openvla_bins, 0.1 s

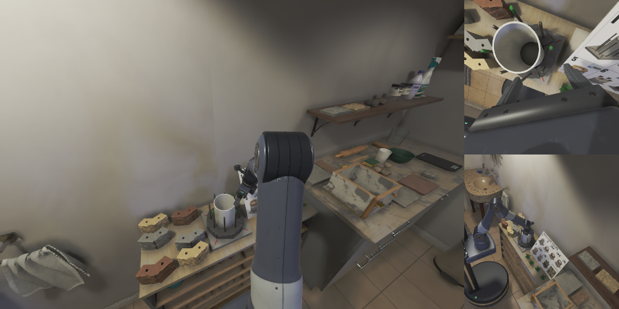R 43 211 782, -26 71 65, 49 -48 73, 88. Base. Camera 829, 0 -84 -54

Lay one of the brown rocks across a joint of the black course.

114 134 120 126 127 123 205 128 128 128
